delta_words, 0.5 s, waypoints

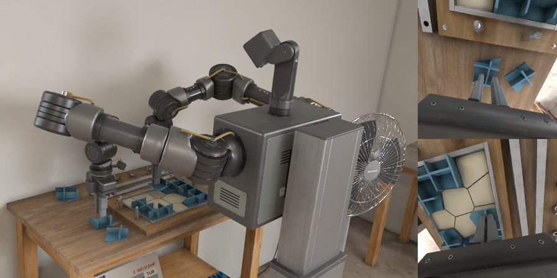R -129 736 1603, 0 100 0, -69 0 72, 3. L -280 758 1388, 0 100 0, 64 0 -77, 17. Base. Camera 808, 3 33 94, 100 -8 0

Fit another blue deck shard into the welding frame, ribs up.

R down 12 close 3 L down 16 away 1 B500500500
